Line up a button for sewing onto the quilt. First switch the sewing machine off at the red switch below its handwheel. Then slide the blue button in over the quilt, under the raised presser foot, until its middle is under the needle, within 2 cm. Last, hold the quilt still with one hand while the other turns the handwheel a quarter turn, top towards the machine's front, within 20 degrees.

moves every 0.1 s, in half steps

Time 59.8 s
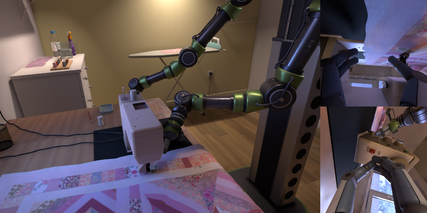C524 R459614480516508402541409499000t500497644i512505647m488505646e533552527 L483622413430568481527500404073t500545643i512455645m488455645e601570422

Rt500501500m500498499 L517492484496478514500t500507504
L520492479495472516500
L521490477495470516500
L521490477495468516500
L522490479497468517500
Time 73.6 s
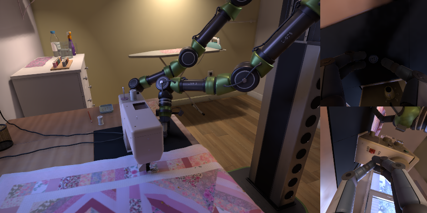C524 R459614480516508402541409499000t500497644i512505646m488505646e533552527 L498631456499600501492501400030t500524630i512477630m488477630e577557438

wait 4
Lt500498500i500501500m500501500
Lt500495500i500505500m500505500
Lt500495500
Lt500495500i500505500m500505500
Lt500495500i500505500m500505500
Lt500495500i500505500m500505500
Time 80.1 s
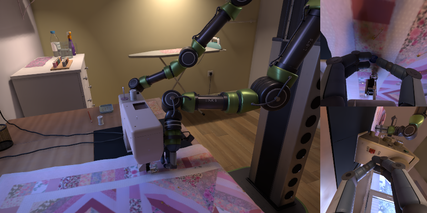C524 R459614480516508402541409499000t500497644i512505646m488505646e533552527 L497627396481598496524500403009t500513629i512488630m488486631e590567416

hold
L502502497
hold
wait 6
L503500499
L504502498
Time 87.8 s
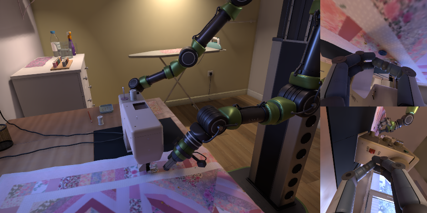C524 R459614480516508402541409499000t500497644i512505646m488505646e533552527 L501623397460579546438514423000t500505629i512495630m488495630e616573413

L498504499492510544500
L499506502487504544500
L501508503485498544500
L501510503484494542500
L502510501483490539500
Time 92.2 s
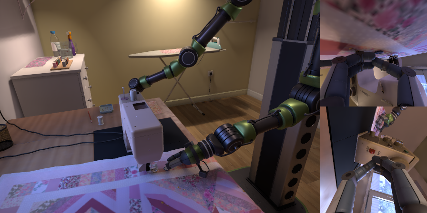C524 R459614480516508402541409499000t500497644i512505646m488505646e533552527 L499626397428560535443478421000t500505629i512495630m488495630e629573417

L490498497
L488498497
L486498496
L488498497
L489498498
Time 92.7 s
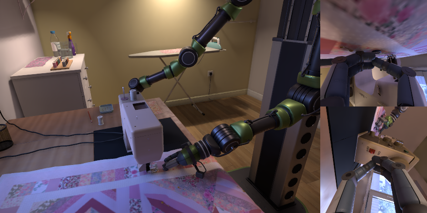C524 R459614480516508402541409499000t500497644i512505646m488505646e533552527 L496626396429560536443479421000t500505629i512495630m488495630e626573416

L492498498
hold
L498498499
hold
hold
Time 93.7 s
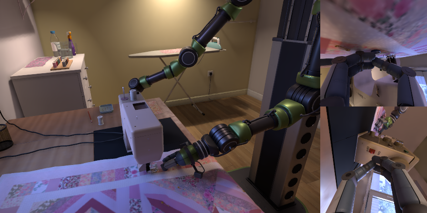C524 R459614480516508402541409499000t500497644i512505646m488505646e533552527 L495625396429560536443479421000t500505629i512495630m488495630e625573416

hold
hold
hold
hold
hold
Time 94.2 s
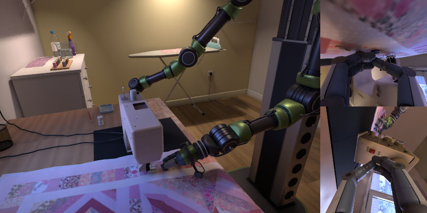C524 R459614480516508402541409499000t500497644i512505646m488505646e533552527 L495625396429560536443479421000t500505629i512495630m488495630e625573416

hold
hold
hold
hold
hold
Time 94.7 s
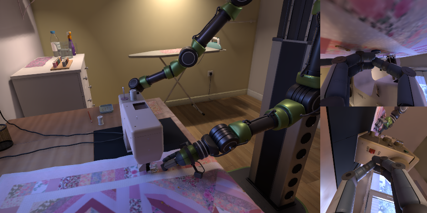C524 R459614480516508402541409499000t500497644i512505646m488505646e533552527 L495625396429560536443479421000t500505629i512495630m488495630e625573416

hold
hold
hold
hold
hold
hold
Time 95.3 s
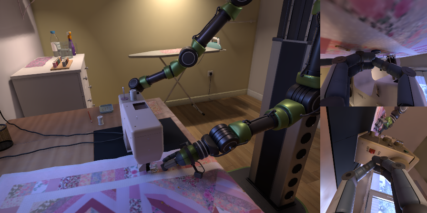C524 R459614480516508402541409499000t500497644i512505646m488505646e533552527 L495625396429560536443479421000t500505629i512495630m488495630e625573416

hold
hold
hold
hold
hold
hold
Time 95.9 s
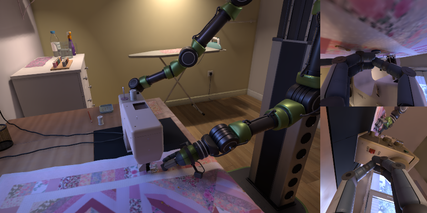C524 R459614480516508402541409499000t500497644i512505646m488505646e533552527 L495625396429560536443479421000t500505629i512495630m488495630e625573416

hold
hold
hold
hold
hold
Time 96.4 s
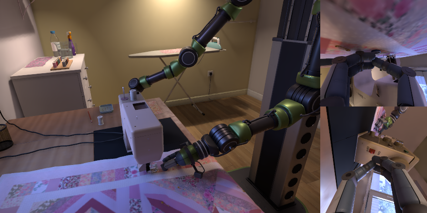C524 R459614480516508402541409499000t500497644i512505646m488505646e533552527 L495625396429560536443479421000t500505629i512495630m488495630e625573416

hold
hold
hold
hold
hold
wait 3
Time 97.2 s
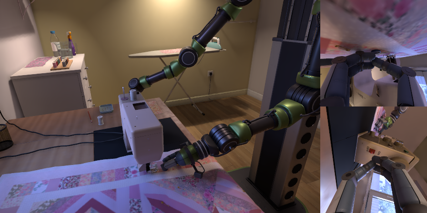C524 R459614480516508402541409499000t500497644i512505646m488505646e533552527 L495625396429560536443479421000t500505629i512495630m488495630e625573416

hold
hold
hold
hold
hold
hold
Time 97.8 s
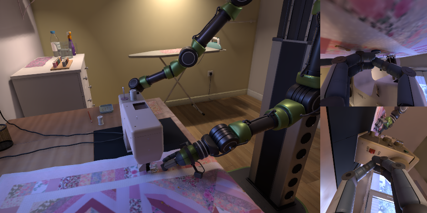C524 R459614480516508402541409499000t500497644i512505646m488505646e533552527 L495625396429560536443479421000t500505629i512495630m488495630e625573416

hold
hold
hold
hold
hold
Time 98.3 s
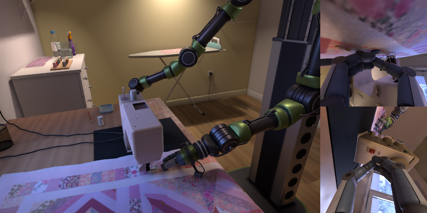C524 R459614480516508402541409499000t500497644i512505646m488505646e533552527 L495625396429560536443479421000t500505629i512495630m488495630e625573416

hold
hold
hold
hold
hold
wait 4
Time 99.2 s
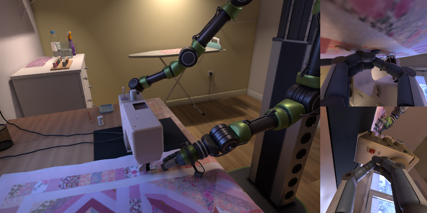C524 R459614480516508402541409499000t500497644i512505646m488505646e533552527 L495625396429560536443479421000t500505629i512495630m488495630e625573416

hold
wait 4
L504496500
L504496500502500501500
L509496501504502498500
L511498502507502497500
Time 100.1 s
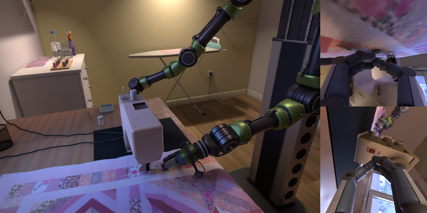C524 R459614480516508402541409499000t500497644i512505646m488505646e533552527 L495625396429560536443480421000t500505629i512495630m488495630e625573416

L513500501507504497500
L513502501
L509504501503502499500
L506504501
hold
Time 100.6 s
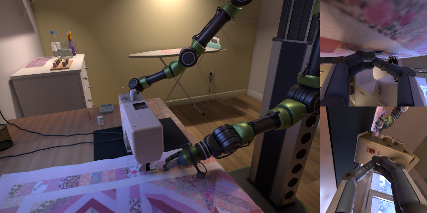C524 R459614480516508402541409499000t500497644i512505646m488505646e533552527 L497626397430560539441483421000t500505629i512495630m488495630e626573416

hold
hold
hold
hold
hold
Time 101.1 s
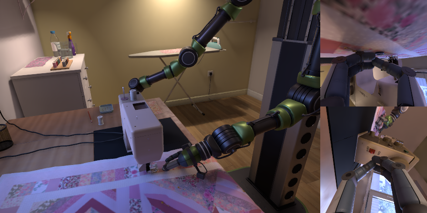C524 R459614480516508402541409499000t500497644i512505646m488505646e533552527 L497626397430560539441483421000t500505629i512495630m488495630e626573416

hold
L499500497
L497500498t500494496i500504497m500504497
L493498496t500490492i500508495m500508495
L489498495t500488491i500509494m500509494
L486496496t500490493
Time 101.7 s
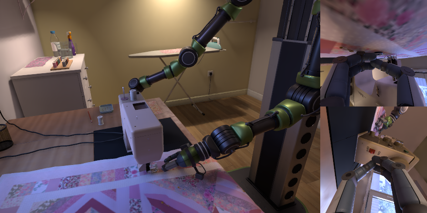C524 R459614480516508402541409499000t500497644i512505646m488505646e533552527 L496626396430560539441483421000t500502626i512497628m488497629e625573416

L486498496i500507496m500508496
L488498497
L490498497
Lt500496498i500504499m500504498
L498498499t500499500i500501500m500501500
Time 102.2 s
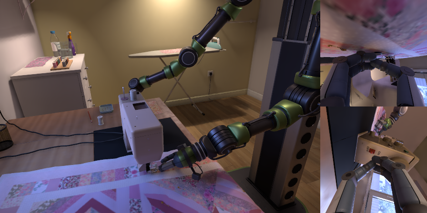C524 R459614480516508402541409499000t500497644i512505646m488505646e533552527 L493626396430560539441483421000t500502627i512497629m488497629e622573415

Lt500502501i500499501m500499501
Lt500503501i500499501m500499501
hold
Lt500501500
Lt500499500
hold
Li500501500
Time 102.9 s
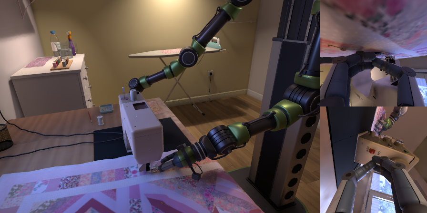C524 R459614480516508402541409499000t500497644i512505646m488505646e533552527 L493626396430560539441483421000t500505628i512496630m488496630e622573415

hold
hold
hold
hold
hold
Lm500501499
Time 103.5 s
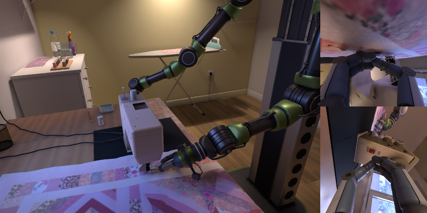C524 R459614480516508402541409499000t500497644i512505646m488505646e533552527 L493626396430560539441483421000t500504629i512496631m488496631e622573415

hold
hold
Lm500501500
hold
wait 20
L503498502
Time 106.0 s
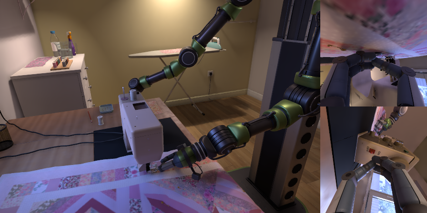C524 R459614480516508402541409499000t500497644i512505646m488505646e533552527 L493626396430560539441483421000t500504629i512496631m488496631e622573415

L504498505
L503498507
L500498507
L497498505
L493498500
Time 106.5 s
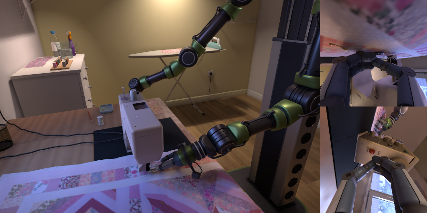C524 R459614480516508402541409499000t500497644i512505646m488505646e533552527 L493626397430560539441483421000t500504629i512496631m488496631e622573415

L490496497
L490496494
L491496492
L492498493
hold
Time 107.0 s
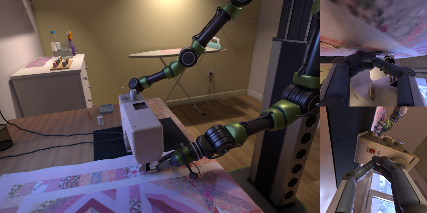C524 R459614480516508402541409499000t500497644i512505646m488505646e533552527 L491625396430560539441483421000t500504629i512496631m488496631e620573414

L498498499
hold
hold
hold
hold
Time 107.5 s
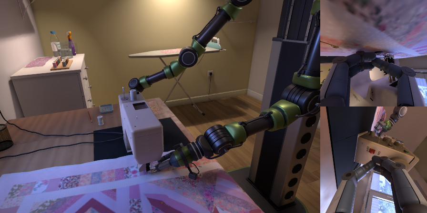C524 R459614480516508402541409499000t500497644i512505646m488505646e533552527 L491625396430560539441483421000t500504629i512496631m488496631e620573414

hold
hold
hold
L493500496
L486498492
L480498490
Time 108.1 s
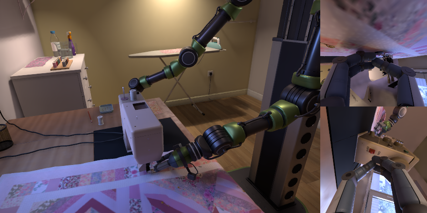C524 R459614480516508402541409499000t500497644i512505646m488505646e533552527 L489625395430560539441483421000t500504629i512496631m488496631e618573414

L482498491
L488498493
hold
hold
hold
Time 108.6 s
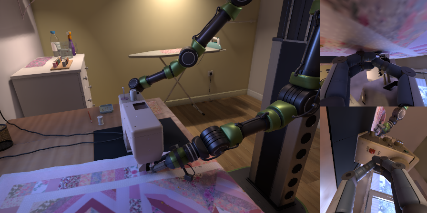C524 R459614480516508402541409499000t500497644i512505646m488505646e533552527 L487625394430560539441483421000t500504629i512496631m488496631e616573413

hold
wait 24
L510498503
L519496507
L530494509
L533492511
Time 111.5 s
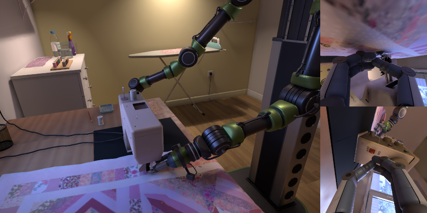C524 R459614480516508402541409499000t500497644i512505646m488505646e533552527 L489625395430560539441483421000t500504629i512496631m488496631e618573414

L526492507
hold
hold
hold
hold
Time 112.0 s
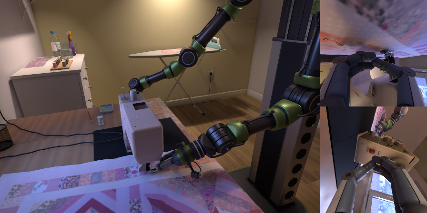C524 R459614480516508402541409499000t500497644i512505646m488505646e533552527 L492624396430560539441483421000t500504629i512496631m488496631e621573415

R503496499501500498500t500501500i500500499m500499500 L504498500502502497500t500500501i500499500m500499500
R503492499501502494500t500486503i500513502m500513502 L509494501503504490500t500509505i500491504m500491504
R501488498503502488500t500465504i500534503m500536503 L516490500505508480500t500519508i500477507m500477507
R498484499504504482500t500453502i500547501m500542502 L523488500509510470500t500533509i500469509m500468509
R498480499505504477500i500537499m500539498 L528486501510508461500t500529507i500474507m500474507
